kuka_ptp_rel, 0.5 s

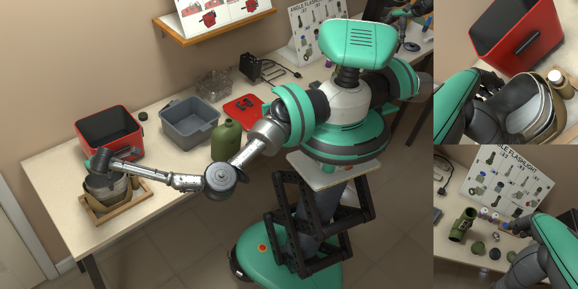R joints -64 68 107 115 96 -90 5, 324 -491 1183, 0 0 -100, 100 0 0, 96, tips 15 -12 123, 21 106 124, 4 106 125, -13 107 122, -28 104 102. L joints 117 122 -97 68 102 -73 -52, 190 762 985, 0 2 -100, -100 -8 0, 71, tips 15 -4 124, 21 -91 125, 4 -90 125, -13 -91 122, -27 -87 109. Torso joints 279. Base. Camera -679 792 1985, 62 -31 -72, -41 -91 3

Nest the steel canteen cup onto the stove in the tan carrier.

L: PTP_REL {A1 -1.15, A2 -0.28, A3 2.65, A4 0.66, A5 -0.18, A6 -1.83, A7 0.86}
L: GRIP(77.2)
L: SET_thumb({thumb_x 0.2, thumb_y 28.4, thumb_z 1.9})
L: SET_index({index_x 0.0, index_y -18.0, index_z -0.1})
L: SET_middle({middle_x -0.1, middle_y -10.1, middle_z 0.8})
L: SET_ring({ring_x -0.2, ring_y -7.0, ring_z 0.0})
L: SET_little({little_x 0.4, little_y -3.1, little_z -1.1})
